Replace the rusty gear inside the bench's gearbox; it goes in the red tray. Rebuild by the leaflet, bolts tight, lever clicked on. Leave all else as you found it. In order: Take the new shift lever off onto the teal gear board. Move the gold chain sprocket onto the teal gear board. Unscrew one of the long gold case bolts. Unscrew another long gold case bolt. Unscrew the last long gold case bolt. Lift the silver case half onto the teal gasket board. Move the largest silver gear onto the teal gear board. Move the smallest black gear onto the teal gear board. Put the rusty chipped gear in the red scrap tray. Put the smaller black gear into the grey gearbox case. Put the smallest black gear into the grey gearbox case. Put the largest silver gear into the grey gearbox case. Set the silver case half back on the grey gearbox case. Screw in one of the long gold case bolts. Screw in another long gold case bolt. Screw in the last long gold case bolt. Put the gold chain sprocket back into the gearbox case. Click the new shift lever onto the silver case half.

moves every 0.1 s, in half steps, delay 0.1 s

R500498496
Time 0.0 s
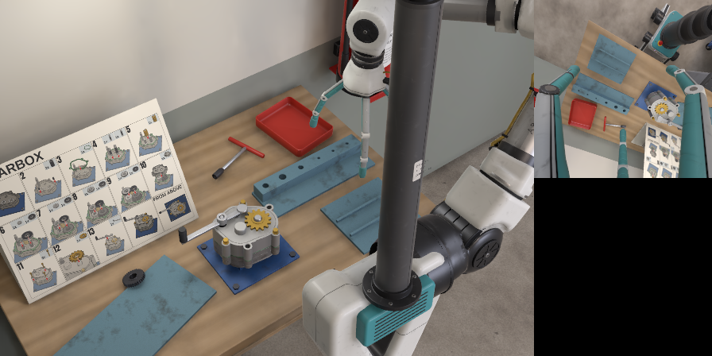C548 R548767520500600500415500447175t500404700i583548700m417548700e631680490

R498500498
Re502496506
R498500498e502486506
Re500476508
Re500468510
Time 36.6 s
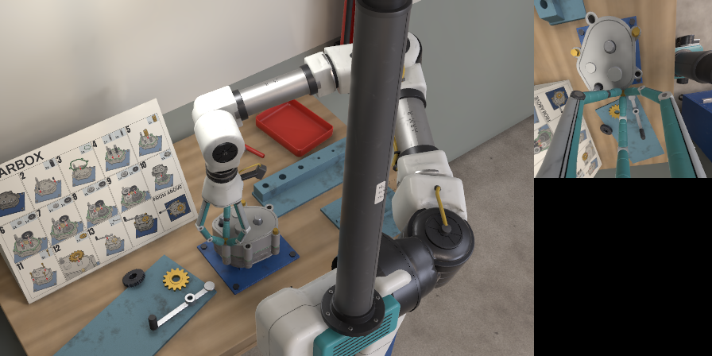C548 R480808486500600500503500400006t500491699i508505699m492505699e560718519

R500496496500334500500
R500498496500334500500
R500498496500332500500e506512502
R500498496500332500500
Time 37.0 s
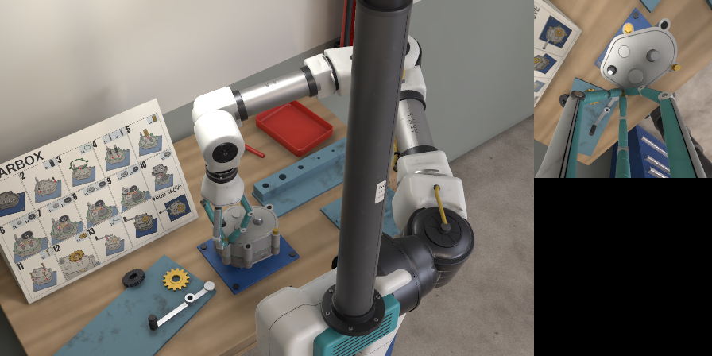C548 R481807486500600500579500439006t500491699i508505699m492505699e561720519

R498496498500332500500
R498496498500334500500
R498496498500334500500i493494497m509497497e506514502
R498496496500334500500
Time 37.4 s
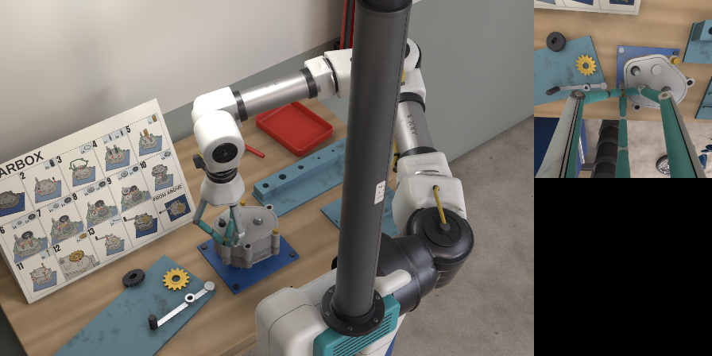C548 R481807486501600500597500524006t500491699i508505699m492505699e561722520

R500498496500332500500e510508502
R500498498500332500500
R500496498500332500500
R498496498500334500500
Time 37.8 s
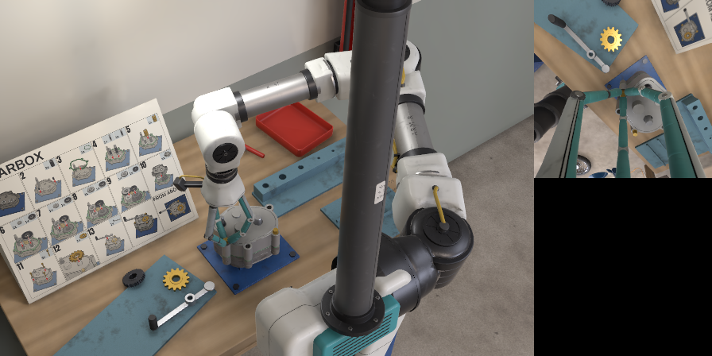C548 R481807486500600500542500591006t500491699i508505699m492505699e561723520

R498496498500334500500e504508500
R498498498500334500500
R498498496500334500500m510497496
R498498496500332500500
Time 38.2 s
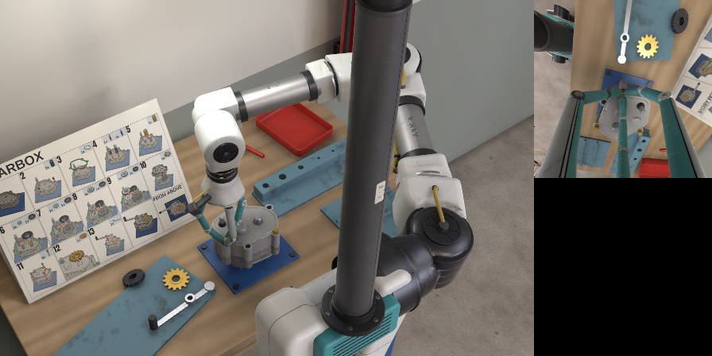C548 R481807486500600500455500589006t500491699i508505699m492505699e561725520

R498496496500332500500e502506500
R498496496500348500500t500504499i495495498m508498498
R498496496500432498500t500502499i498499499m502500499
R498498496500530500500t500500499i500501500m499500500
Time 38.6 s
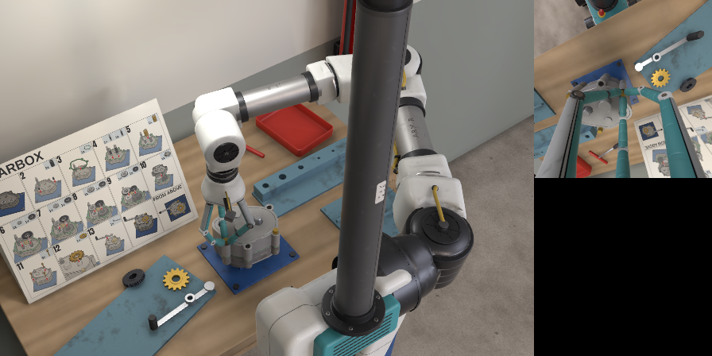C548 R481807486500600500403500522006t500490699i508505699m492505699e561726520

R498498496500608500500t500499500i501501500m499501500e506494500
R500498496500646500500t500499500i502501500m498501500
R500498498500660500500t500499500i502501500
R500498498500664500500
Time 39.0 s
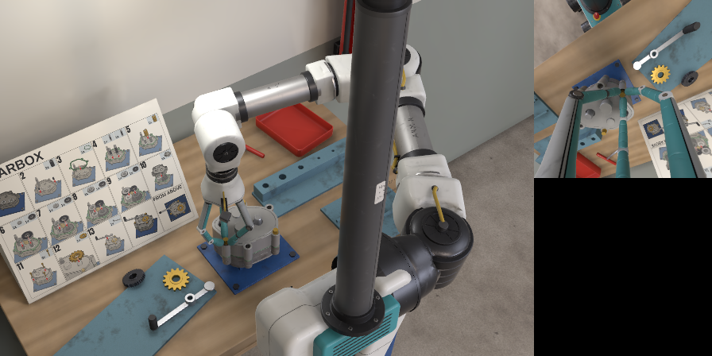C548 R480807486500600500414500551010t500488699i509506699m490506699e561726520

R500498498500666500500t500499500e502492498
R500498498500666500500t500499500i501501500m499500500
R500498496500666500500t500499500m499501500
R500498496500666500500t500499500i501501500e502490498
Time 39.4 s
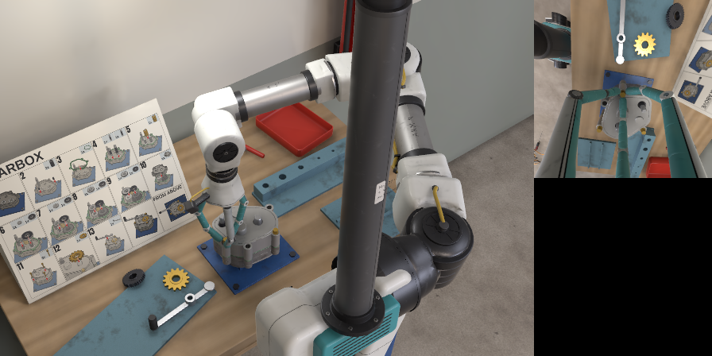C548 R480807486500600500484500599012t500487699i511506699m489506699e561724520

R500498498500666500500i501500500
R498498498502668500500m499500500
R498498498502668500500
R500498496500668500500t500499500e502490498
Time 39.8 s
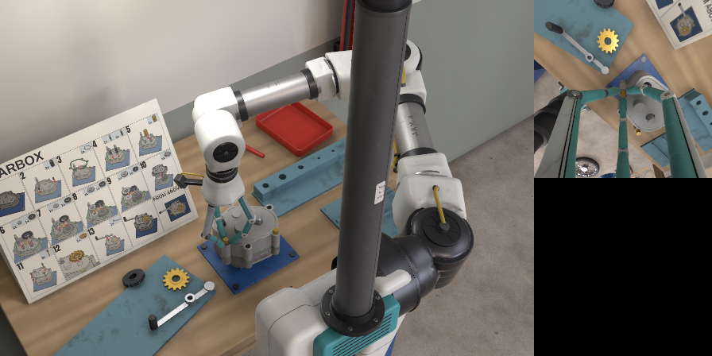C548 R480807486500600500567500574015t500486699i512507699m488507699e561723520

R500498496500666500500
R500498496500666500500
R500498498500666500500e504488498
R498498498500666500500
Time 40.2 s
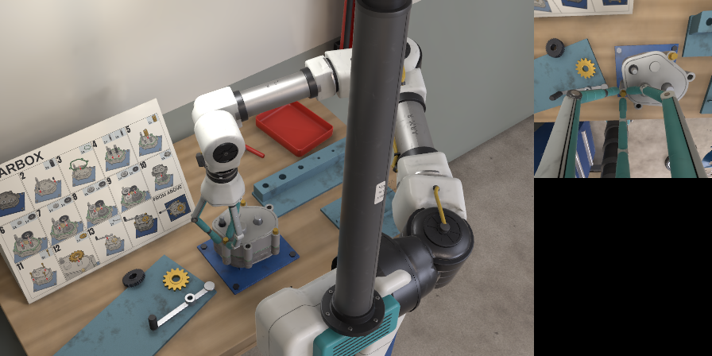C548 R481807486500600500600500494016t500485699i512507699m487507699e561721520

R500498498502668500500
R500498498500668500500
R500498498500668500500
R498498498500666500500t500502500i498499500m502499500e502484498
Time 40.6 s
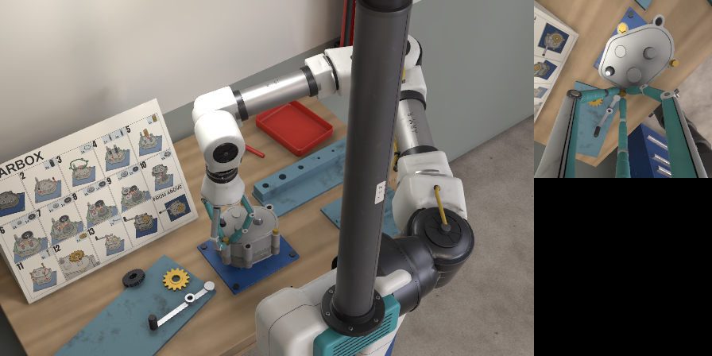C548 R481807486500600500558500418016t500485699i512507699m487507699e561719519

R498498498500666500500t500504500i496498500m504498500
R498498496500666500500
R500498496500666500500t500504500i496498500m504498500
R500498496500658500500t500499500i501500500m504498500e500486496
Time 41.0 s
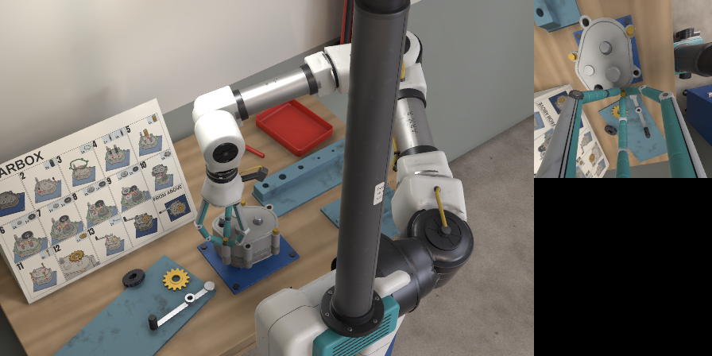C548 R480807486500600500472500404010t500488699i510506700m491505699e561717519

R500498496500618500500i501501500m504498500
Rt500503499i495498498m503497498
Rt500508498i490494496m508495496
Rt500506499i493496498m505496498
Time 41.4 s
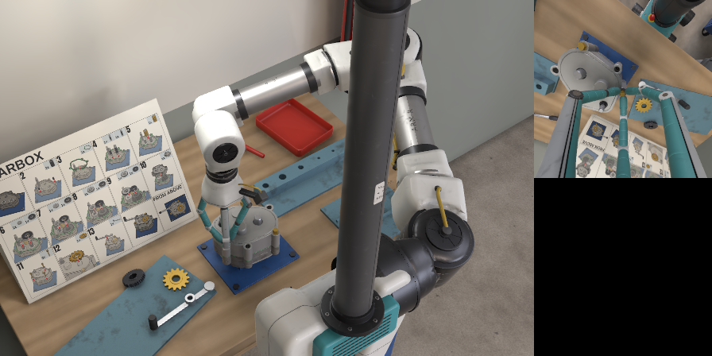C548 R480807486500600500417500444009t500488699i509506699m493505700e560715518

R500498498500504500500m505496498
Rm505495498
hold
R500498498500492500500
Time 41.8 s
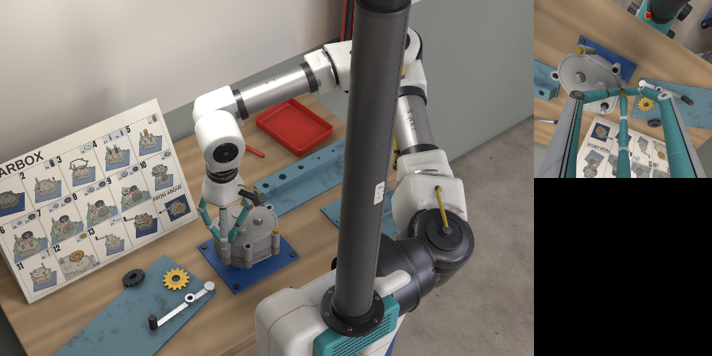C548 R480807486500600500415500448007t500489700i508505699m493506699e560715518

R500498498500450500500
R500498498500402500500
R500498498500364500500e502514504
R498498498502344500500
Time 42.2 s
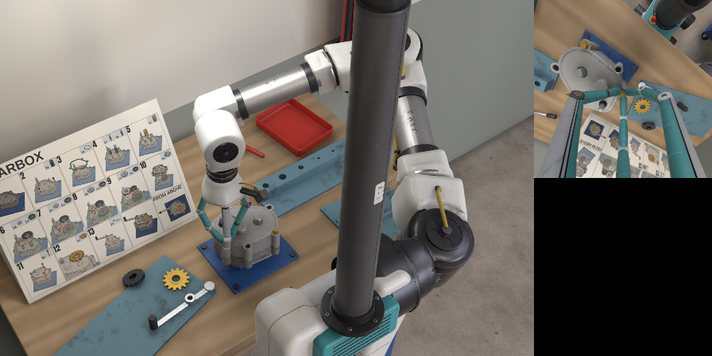C548 R481807486500600500427500432007t500489699i508506699m492505699e561716519

R498498498502338500500t500505498i495495498m508497497
R498498498502334500500t500506498i494493497m509497497
R498498498500334500500e504512502
R498498498500332500500
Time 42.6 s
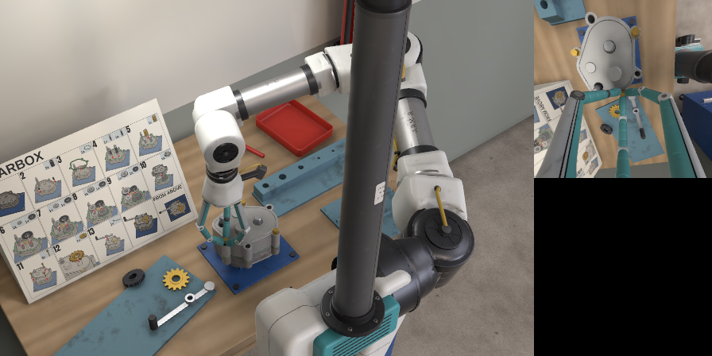C548 R481807486500600500502500400006t500490699i507506699m492505699e561718519

R498498498500334500500i493493497
R498498498500334500500
R498498498500334500500
R498498498502332500500e504514502
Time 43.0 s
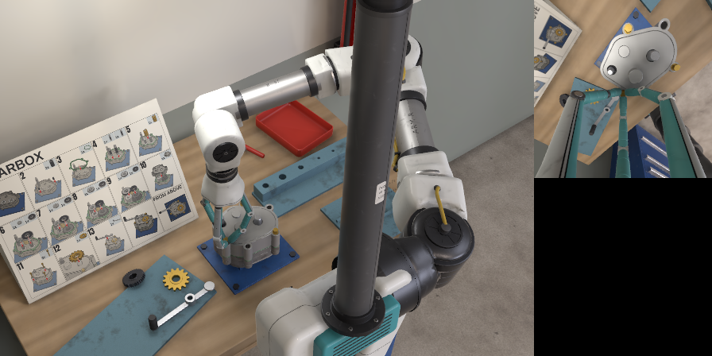C548 R481807486500600500579500439006t500490699i507506699m493505699e561720519

R498498496502332500500
R498498496500332500500i493492496m508497497
R498498496500332500500e508510502
R498498498500334500500m509497496
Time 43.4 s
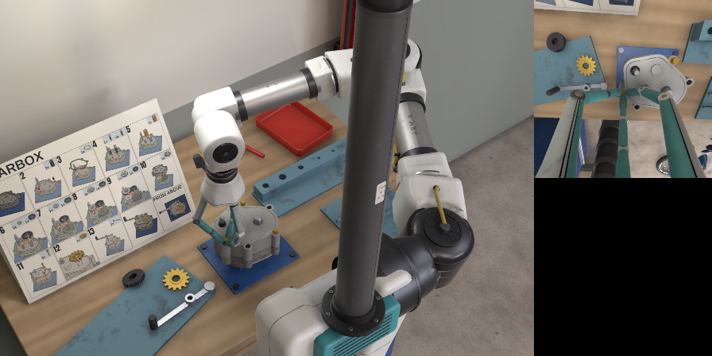C548 R481807486500600500597500524006t500491699i507506699m492505699e561722520

R498498496500334500500
R498498496500334500500
R498498496500332500500e508512502
R498498496500332500500t499505498i494492497m509498497
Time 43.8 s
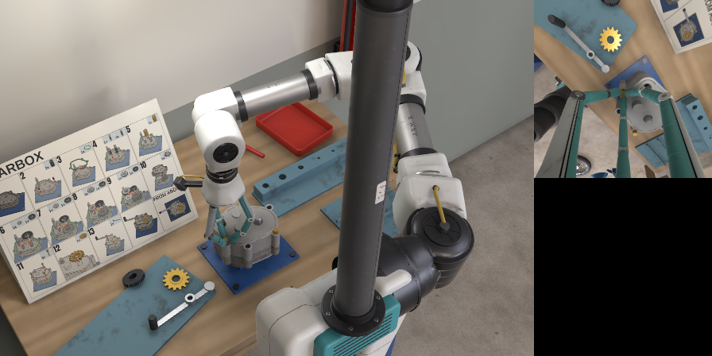C548 R481807486500600500542500591006t500491699i507506699m492505699e561724520

R498498496500332500500
R498498496500334498500e506506502
R498498496500334498500
R498498496500334498500t499505498m510498497
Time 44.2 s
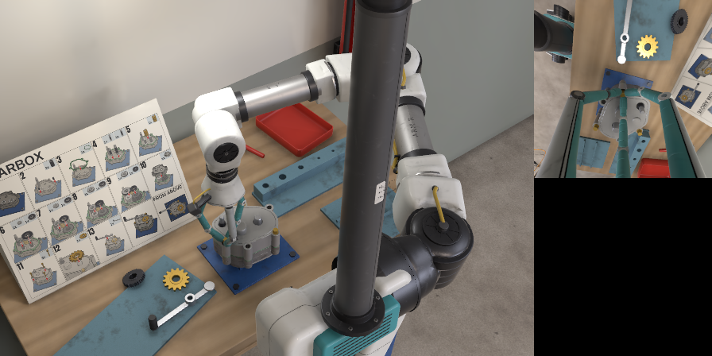C548 R481807486500600500455500589006t500490699i507506699m492505699e561725520

R500498496500332500500
R500498496500348500500t499504499i496494498m508499498e506508500
R500498496500432500500t500502499i498498499m502500499
R500498496500530500500t500499500i500501500m499500500
